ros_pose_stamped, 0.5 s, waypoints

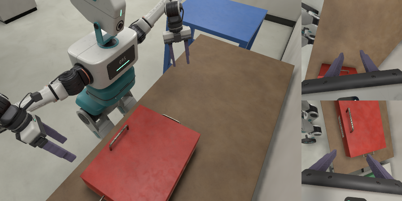R 280 -468 248, 43 26 -87, 89 -30 35, 110. L 374 189 232, 33 -9 -94, 78 59 22, 59. Base. Camera 711 -583 904, -36 54 -76, 82 57 1
right_pose: {position: {x: 0.2799, y: -0.4685, z: 0.2476}, orientation: {x: 0.764, y: 0.590, z: 0.258, w: 0.030}}
right_gripper: {position: 0.1097}
left_pose: {position: {x: 0.3740, y: 0.1890, z: 0.2324}, orientation: {x: 0.453, y: 0.874, z: 0.039, w: 0.170}}
left_gripper: {position: 0.0588}
base: {forward: 0.0000, left: 0.0000, turn_left: 0.000}

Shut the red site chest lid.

finished: true
